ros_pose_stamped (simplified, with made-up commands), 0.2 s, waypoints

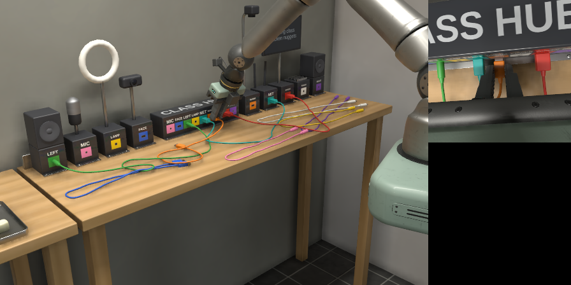R 704 -155 42, 46 -9 -88, -30 -95 -6, 15. Camera -73 1084 497, 50 -79 -35, -85 -53 -3
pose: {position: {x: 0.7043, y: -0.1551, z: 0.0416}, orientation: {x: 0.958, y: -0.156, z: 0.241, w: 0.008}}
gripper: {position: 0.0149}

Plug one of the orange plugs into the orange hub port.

pose: {position: {x: 0.7156, y: -0.1593, z: 0.0411}, orientation: {x: 0.957, y: -0.156, z: 0.244, w: 0.007}}
gripper: {position: 0.0000}
